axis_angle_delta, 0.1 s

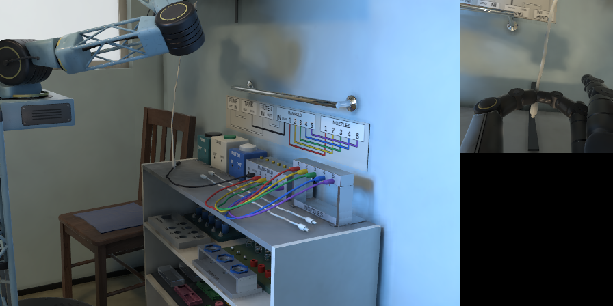R 678 85 574, 91 -2 -41, 0 100 -4, 0, tips 0 -10 158, 30 95 177, 0 8 160, -30 94 176. Camera -270 -1702 491, 52 83 -21, 85 -53 0

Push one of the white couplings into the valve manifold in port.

position: 0.0 0.0 0.0; thumb: 0.0 0.8 -0.5; index: 0.0 -0.1 0.0; middle: 0.0 -1.3 -0.8; ring: 0.0 0.0 0.0
